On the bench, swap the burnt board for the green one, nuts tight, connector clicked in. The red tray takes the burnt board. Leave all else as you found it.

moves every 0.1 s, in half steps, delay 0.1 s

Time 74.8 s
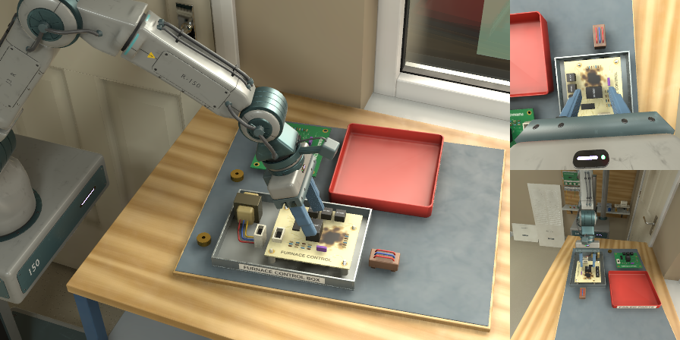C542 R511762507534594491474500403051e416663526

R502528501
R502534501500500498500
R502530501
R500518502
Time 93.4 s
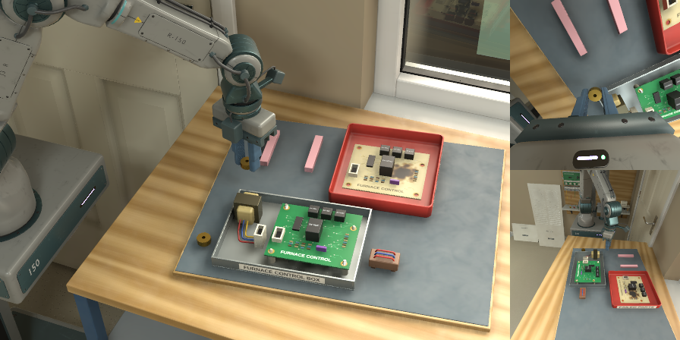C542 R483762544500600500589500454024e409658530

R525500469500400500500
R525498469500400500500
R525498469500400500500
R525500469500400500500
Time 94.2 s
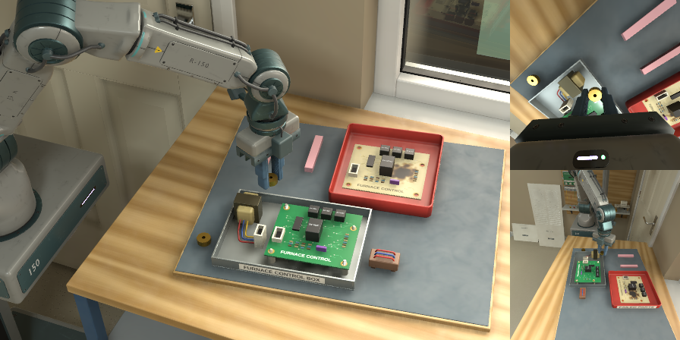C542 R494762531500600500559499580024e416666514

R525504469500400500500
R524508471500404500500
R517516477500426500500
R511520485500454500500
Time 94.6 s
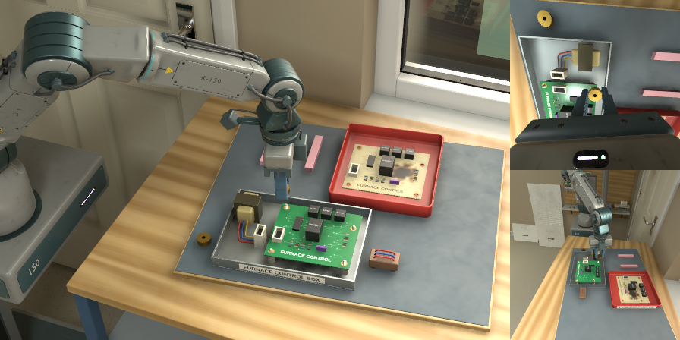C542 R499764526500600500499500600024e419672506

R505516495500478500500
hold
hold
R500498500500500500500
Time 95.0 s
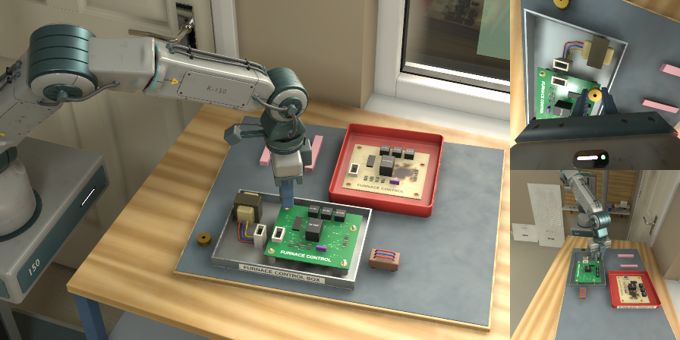C542 R499766525500600500489500599024e420673504

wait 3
R498504500
R498508499
R498512499
R500510500
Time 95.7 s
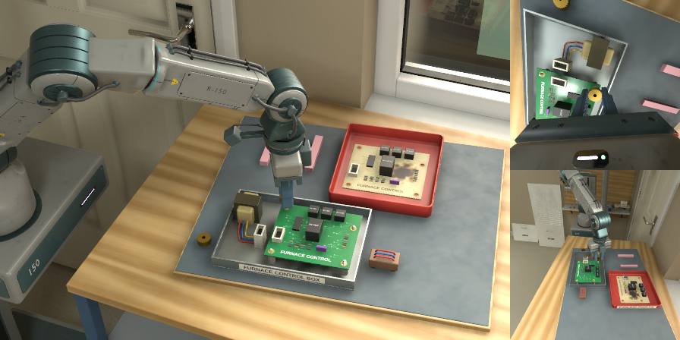C542 R499767525500600500489500599024e421674504

R500508500
R502504500
hold
R500500502
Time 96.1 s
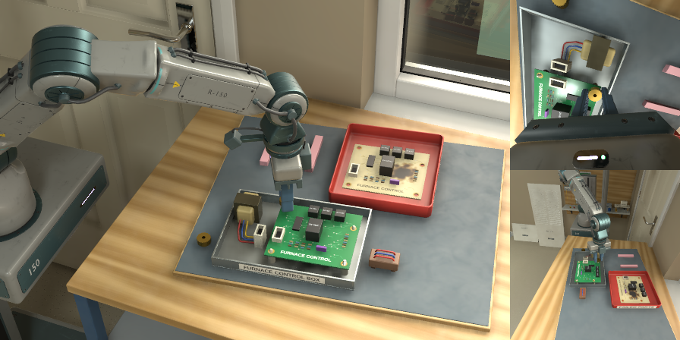C542 R499768525500600501489500599024e421674504

hold
R498500500
hold
R498500499
R499500496
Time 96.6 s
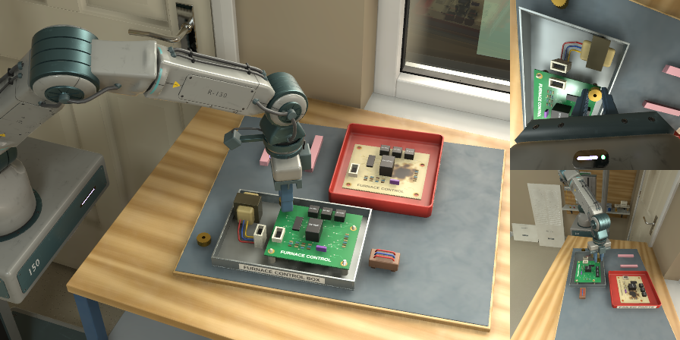C542 R499768525500600500489500599024e421674504

R501502498
R502504500
R500508500
hold
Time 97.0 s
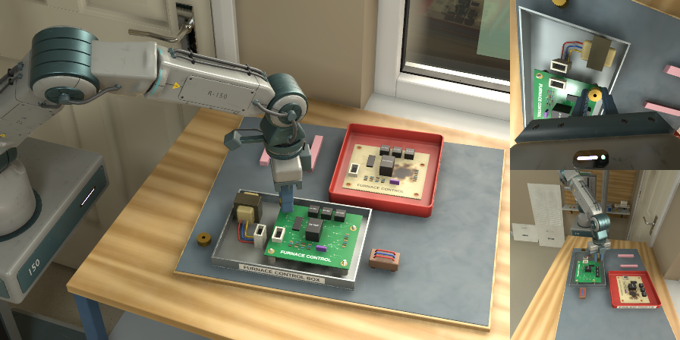C542 R499769525500600501489500599024e421674504

hold
R500502500500544500500
R500502500500586500500
R500502500500610500500
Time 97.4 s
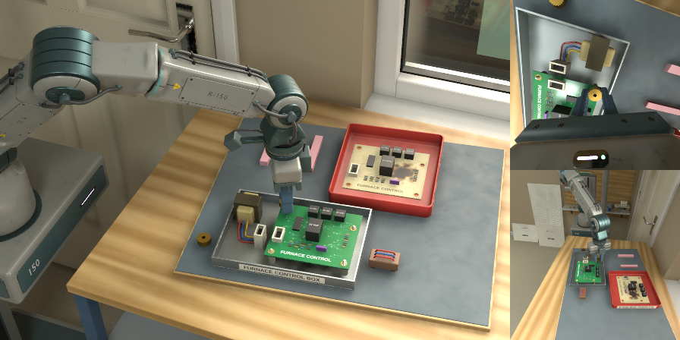C542 R499769525500600501508499600024e421673506

R500502500500612498500
R500502500500612498500
R500502500500612500500
R500502498500612500500
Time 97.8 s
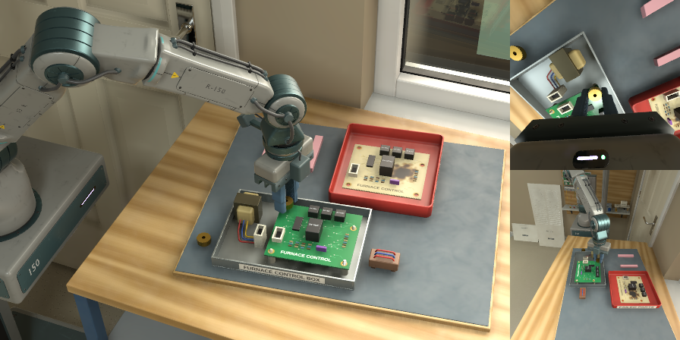C542 R499769525501600500576499565024e421670513

R500502498500612500500
R500502498500612500500
R500502498500612500500
R500502498500612500500
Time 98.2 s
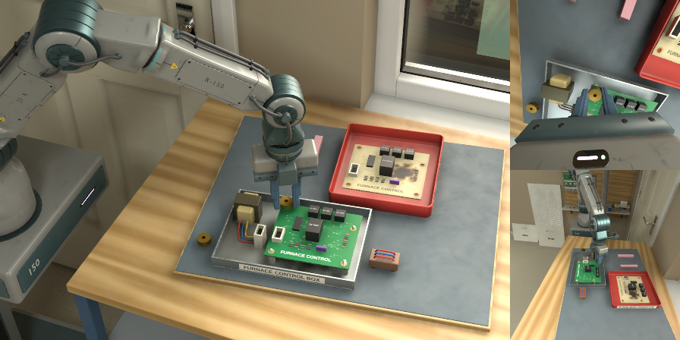C542 R499769525501600500600499491024e422669520

R500502498500612500500
R500502498500612500500
R500502498500612500500
R500502498500612500500
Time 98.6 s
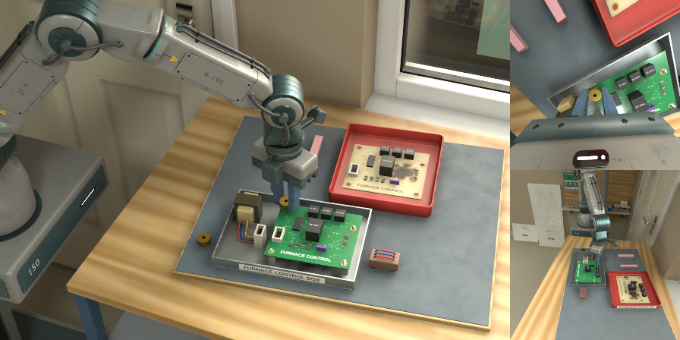C542 R499769525500600500564500423024e422668526

R498502499500612500500
R498502499500610500500
R498502499500610500500
R498502499500612500500
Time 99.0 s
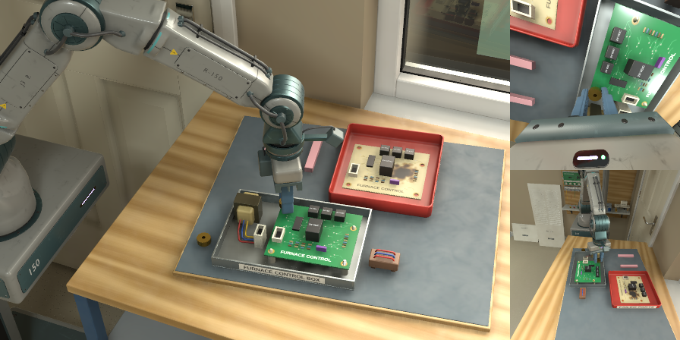C542 R499769525500600500491500400024e423667532

R498502499500608500500
R498502499500582500500
R498502500500556500500
R500502500500540500500
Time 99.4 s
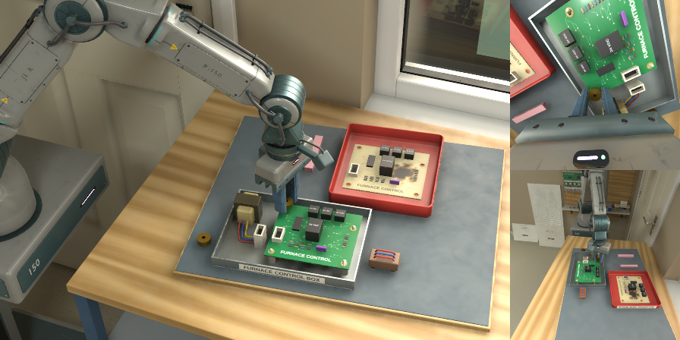C542 R499769525500600500432501427024e423668537

R500502500500536500500
R500502498500536500500
R500502498500542500500
R500502498500566500500
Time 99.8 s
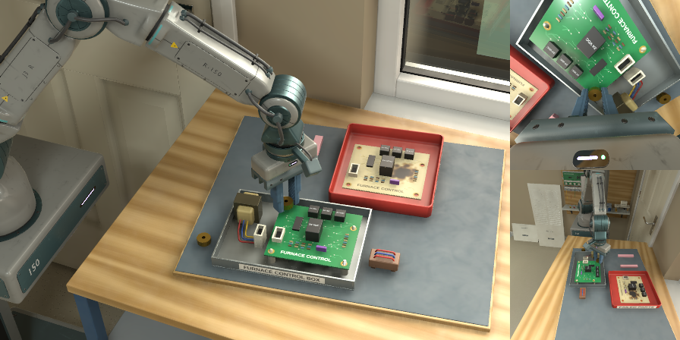C542 R499770525500600500415500448024e424668539

R500502500500592500500
R500502500500608500500
R500502500500606500500
R500502500500582500500
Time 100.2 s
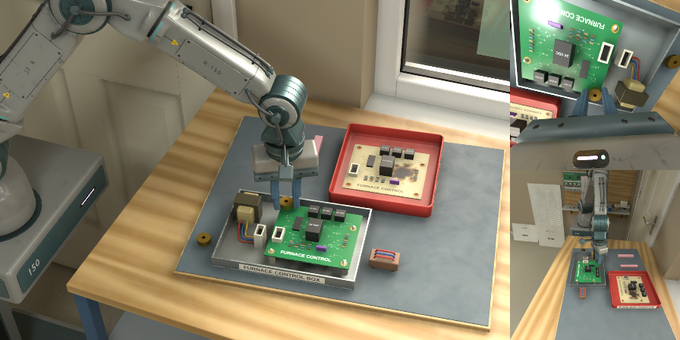C542 R499770525500600501400500510024e425669544

R500502500500556500500
R500502500500542500500
R500502500500538500500
R500502500500536500500
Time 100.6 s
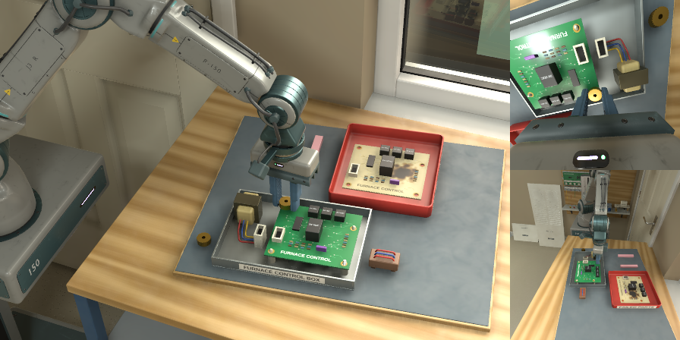C542 R499770525500600501412500548024e425670547

R500502500500540500500
R500502500500566500500
R500502500500592500500
R500502500500608500500
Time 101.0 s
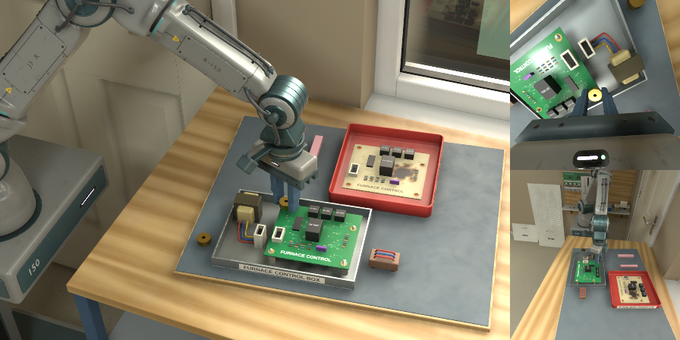C542 R499770524500600501437500578024e426671551

R500502500500612500500e508516541
R500502500500612500500
R500502500500604500500
R500502500500568500500
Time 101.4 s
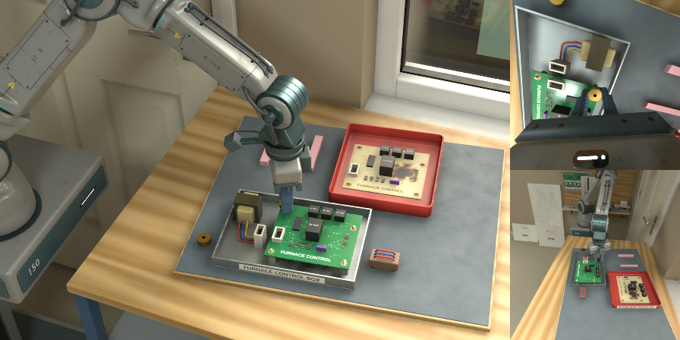C542 R499770524500600501510499599024e427674558

hold
hold
R500502500500500500500
hold
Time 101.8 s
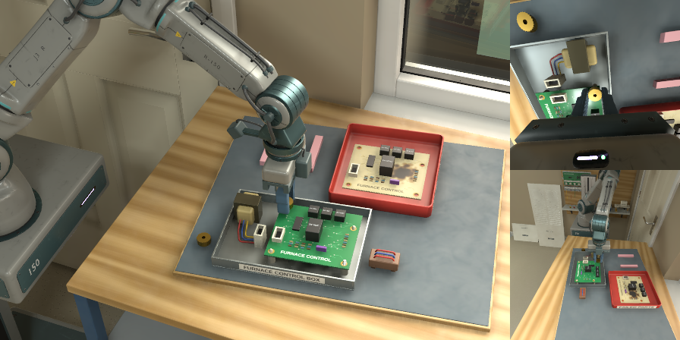C542 R499770524501600501531499595024e427674559

hold
R500502500500456500510
R500502500500412500500
R500502500500388500500
R500502500500386500500
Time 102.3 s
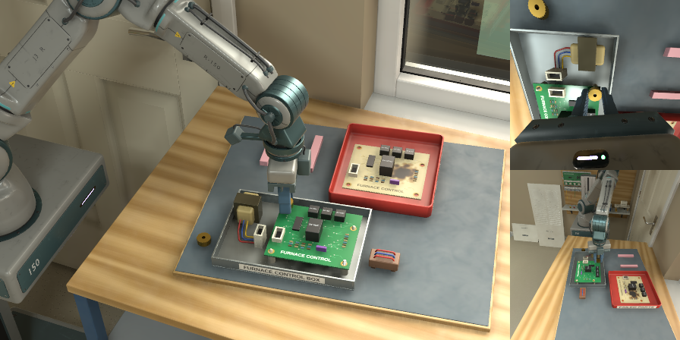C542 R499770524500600501503499600024e427673557

R500502500500388500500
R500502500500388500500
R500500498500388500500
R500498498500388500500
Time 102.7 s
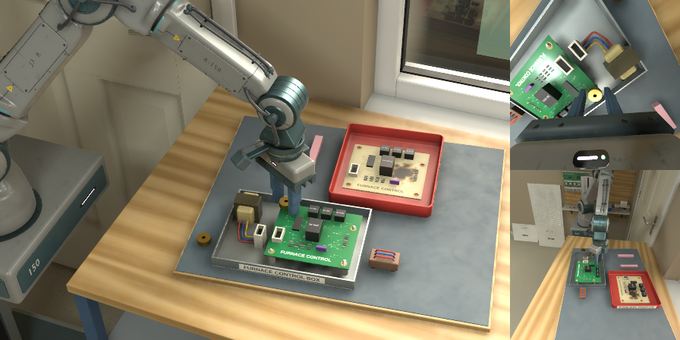C542 R499770525500600500424500565034e425670548

R500498500500388500500
R500500500500388500500
R500500500500388500500
R500500500500390502500
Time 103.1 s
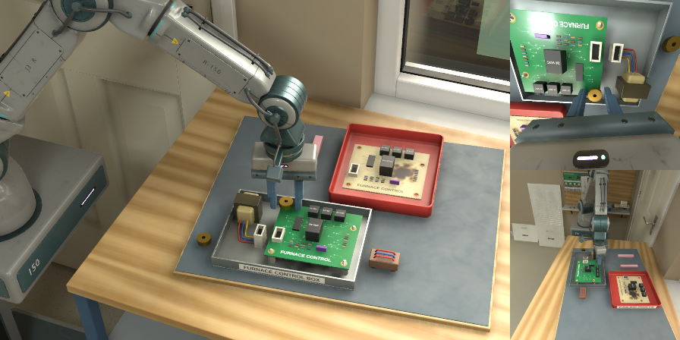C542 R499770524500600500400500491034e424668542

R500498500500390502500
R500500500500388500500
R500500500500388500500
R498500500500388500500
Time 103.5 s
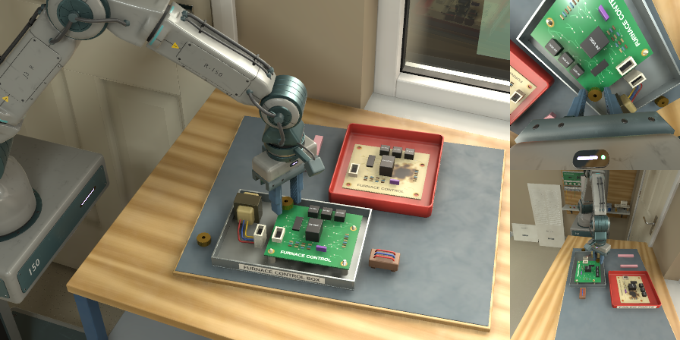C542 R499770525500600500436500423034e423668536

R500500500500390500500
R500500498500390500500
R500500498500388502500
R500500500500388502500
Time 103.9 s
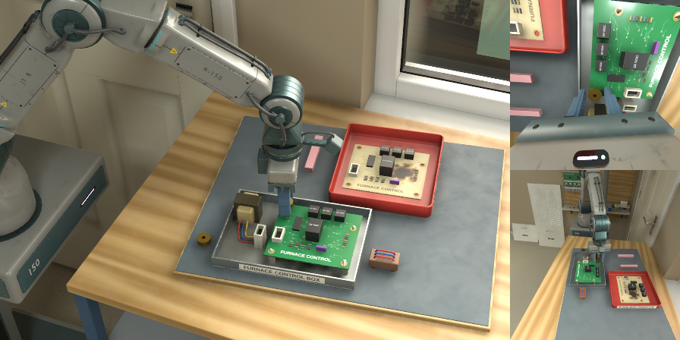C542 R499770525501600500509500400034e423668529

R500500500500388500500
R500500500500390500500
R500500500500390500500
R500500500500388500500
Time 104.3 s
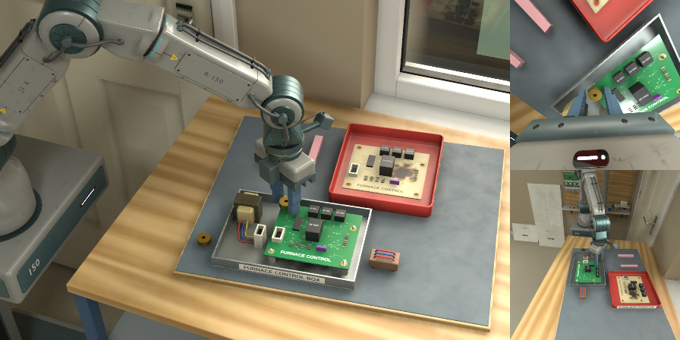C542 R499770525500600500577500436034e422668523

R500500500500388500500
R500498500500388500500
R500500500500390500500
R500500500500390500500
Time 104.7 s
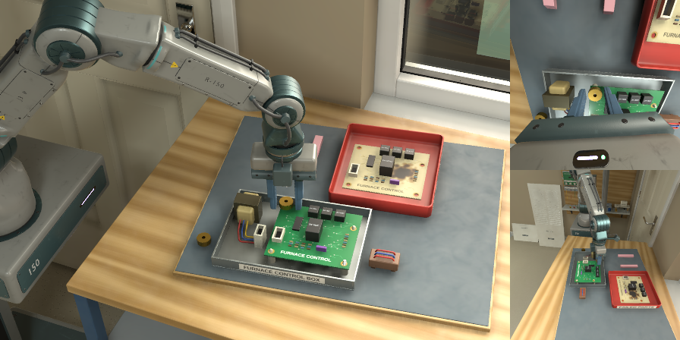C542 R499770525501600500600499510034e422669516

R498500500500388502500
R500500500500388500500
R500500500500388500500
R500500500500388500500
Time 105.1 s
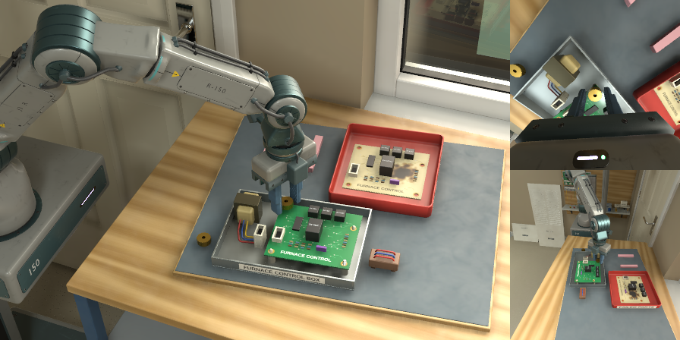C542 R499770525501600500563499577034e421672509

R500500500500390500500
R500500500500396500500
R500500500500432500500
hold
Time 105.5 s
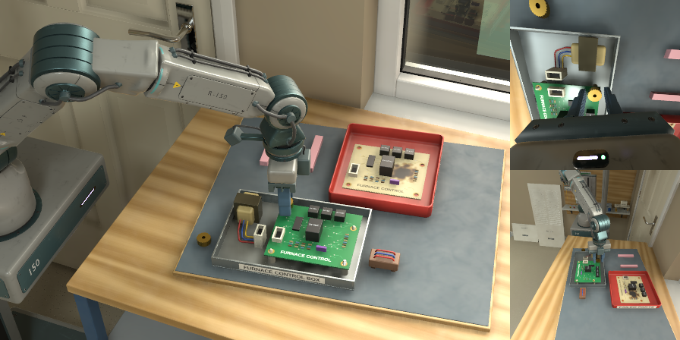C542 R499770525501600501501499600034e421674504

R500500500500496500500
R498500500500500500483
hold
hold
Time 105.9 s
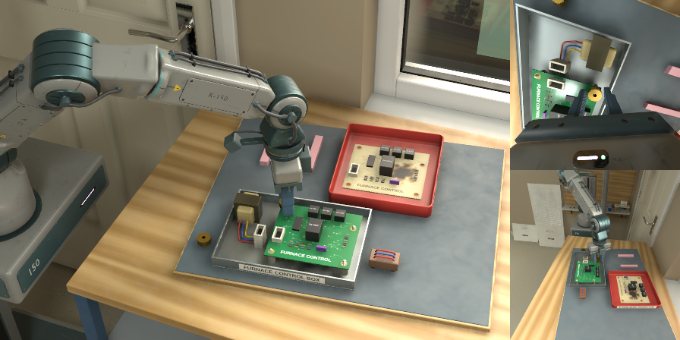C542 R499769525501600501489500599024e421675503

hold
R500500500500508500500
R500500500500544500504
R500500500500584500500
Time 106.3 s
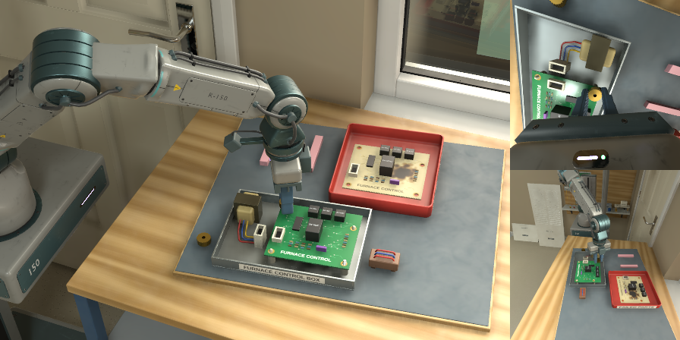C542 R499770525501600500500500600024e421674504

R500500500500606500500
R500500500500612500500
R500500500500612500500
R500500498500612500500
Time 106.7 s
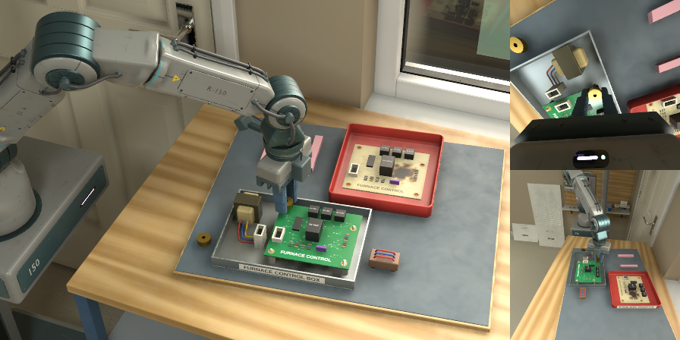C542 R499770525501600500570499572024e422671511

R500500498500612500500
R500500498500612500500
R500500500500610500500
R500500500500610500500
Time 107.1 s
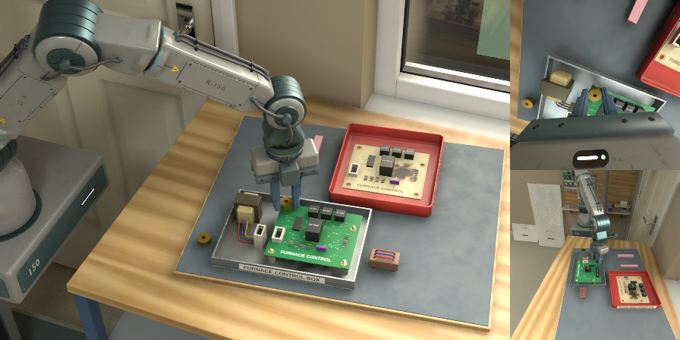C542 R499770525500600501600500501024e422669518

R500500500498612500500
R500500498498612500500
R500500498500612500500
R500500498500612498500
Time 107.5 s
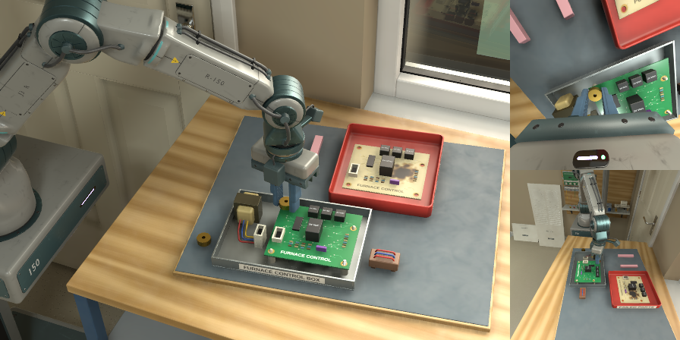C542 R499770525500600500571500430024e422668524

R500500498500612498500
R500500498500612500500
R500500498500610500500
R500500500500610500500
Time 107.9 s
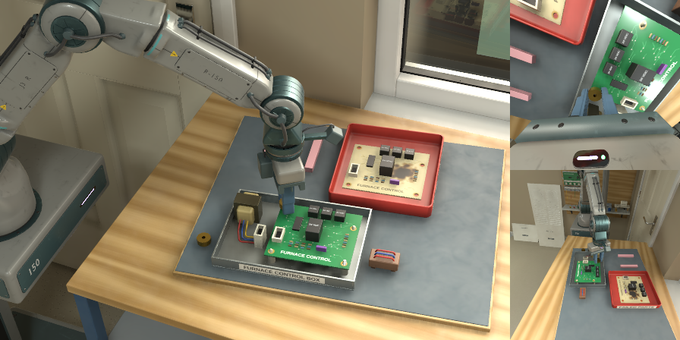C542 R499770525500600501501501400024e423668530

R500500500500612500500
R500500500500612500500
R500500500500612500500
R500500498500612500500e505504538
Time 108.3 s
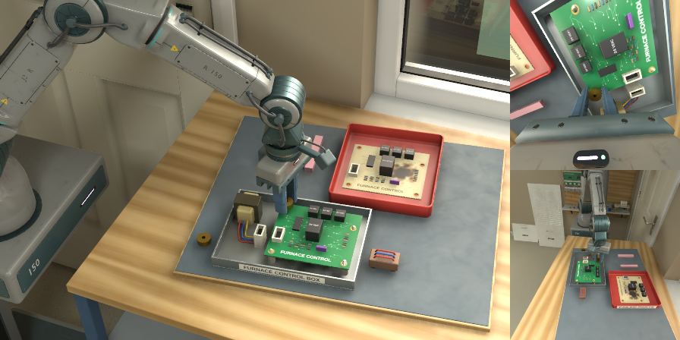C542 R499770525500600500429501429024e423668536

R500500498500612500500
R500500498500612500500
R500502498500610500500
R500502500500610500500
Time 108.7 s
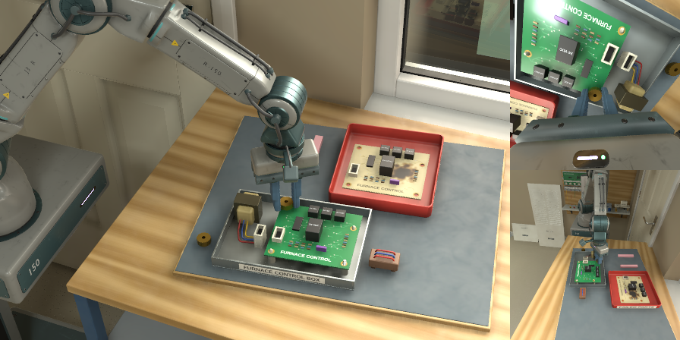C542 R499770525500600501400500500024e425669544

R500502500500612500500
R500502500500612500500
R500502500500612500500
R500502500500612500500
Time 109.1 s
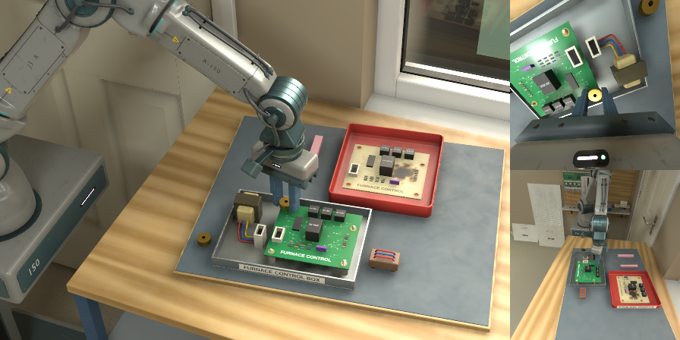C542 R499770525501600501430500571024e425670550

R500502500500612500500
R500502500500610500500
R500502500500610502500
R500502500500604502500
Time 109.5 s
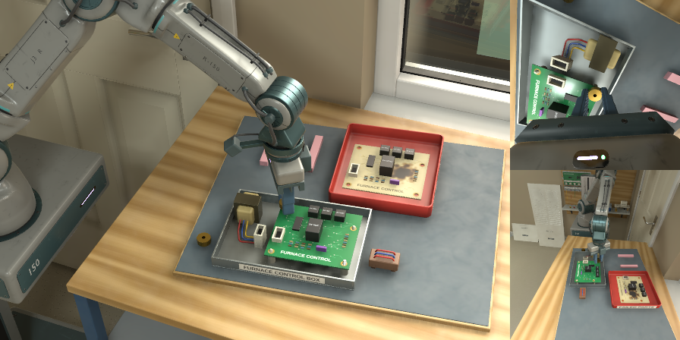C542 R499770524501600501500499600024e427673557

R500502500500568500500
R500502500500528500500
hold
hold
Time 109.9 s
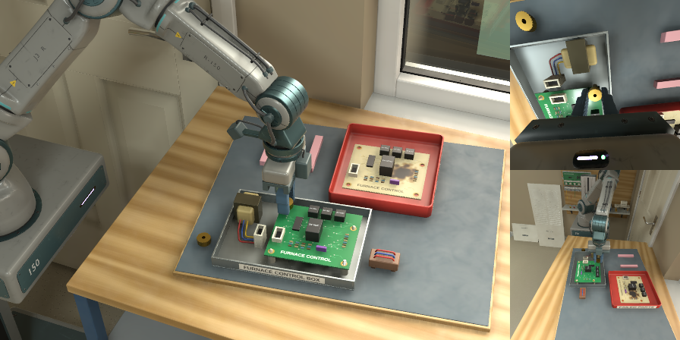C542 R499770524501600501531499595024e427674559

R500502500500456500510
R500502500500412500500
R500500498500390500500
R500498498500388500500
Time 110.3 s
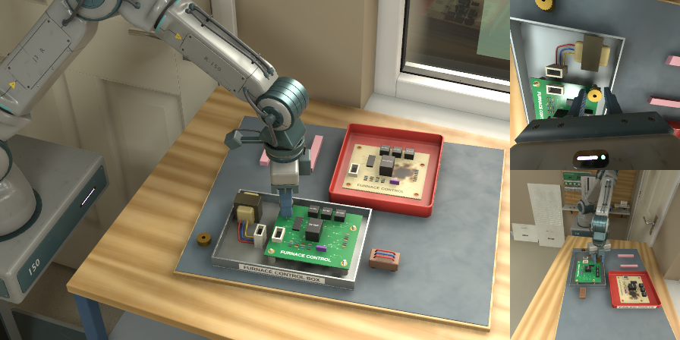C542 R499771524500600501483499599034e427673555

R500498500500388500500
R500498500500388500500
R498500499500388500500
R500500498500388500500
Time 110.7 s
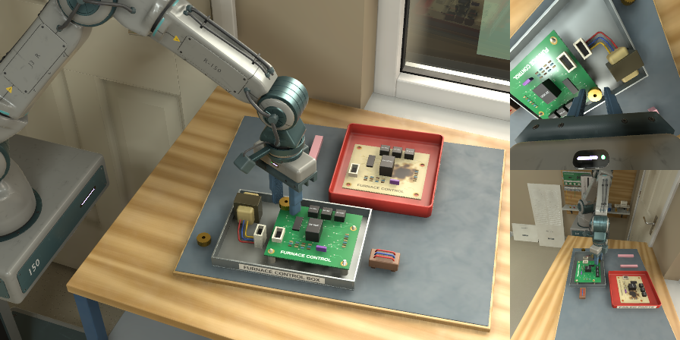C542 R499770524500600500418500557034e425670548

R500500500500388500500
R500500500500390500500
R498500500500390500500
R500498500500388500500
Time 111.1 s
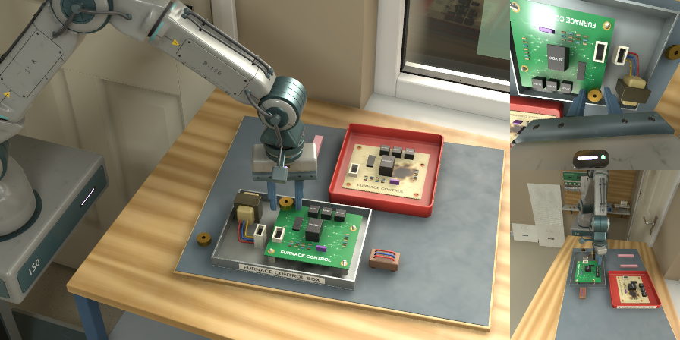C542 R499770525500600500402500482034e424668542

R500498500500388500500
R500500500500388502500
R500500498500390502500
R500500498500390500500
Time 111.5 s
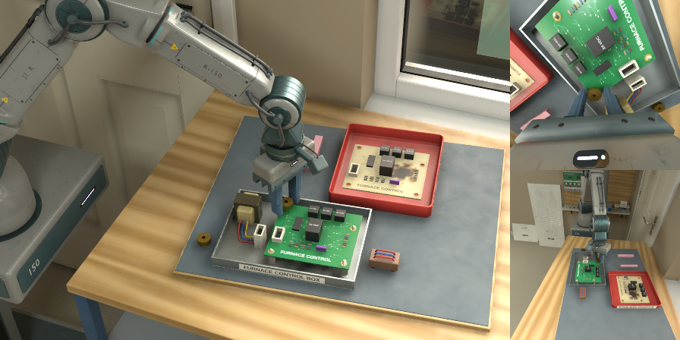C542 R499770525500600500436500423034e424668537

R500500500500388500500
R500500500500388500500
R500500500500388500500
R500500500500390500500
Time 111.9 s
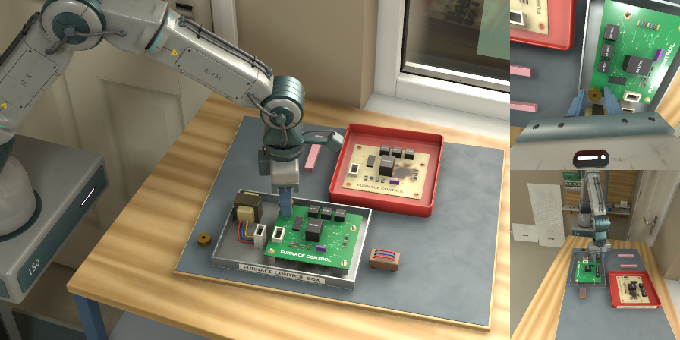C542 R499770525500600500519500402034e423668529

R500500500500390500500
R500500500500388500500
R500500500500388500500
R500500500500388500500
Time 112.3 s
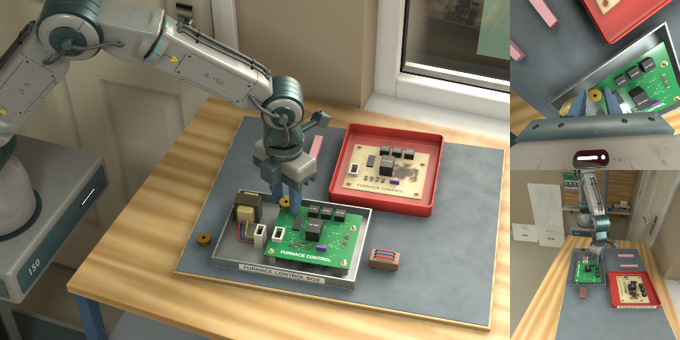C542 R499770525501600500583499444034e422668523

R500500500500388500500
R500500498500390500500
R500498500498390500500
R500500500498388500500
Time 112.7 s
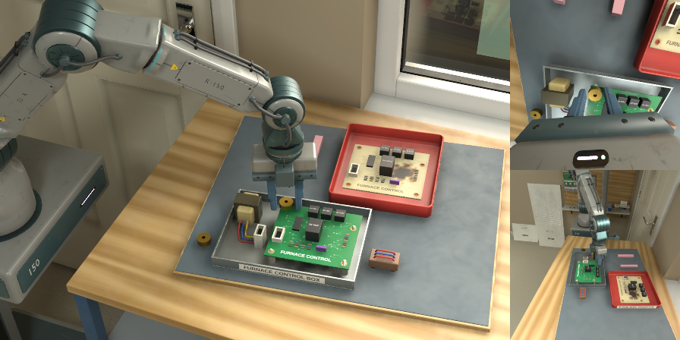C542 R499770525501600500598499519034e422670516

R500500500500388502500
R500500498500388502500
R500500500500390500500
R499500502500390500500
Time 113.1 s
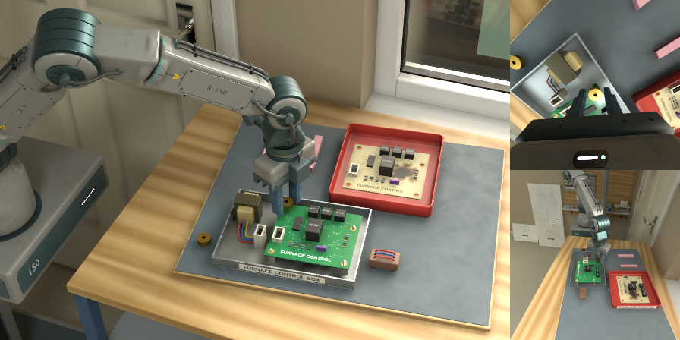C542 R499770525500600500555500583034e422672509

R500500500500388500500
R500500500500396500500
R500500500500432500500
hold
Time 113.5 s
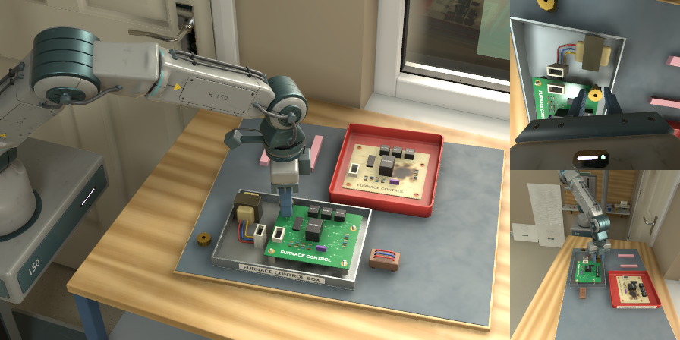C542 R499770525501600500491500600034e421675503

hold
R500500500500500500480
hold
hold
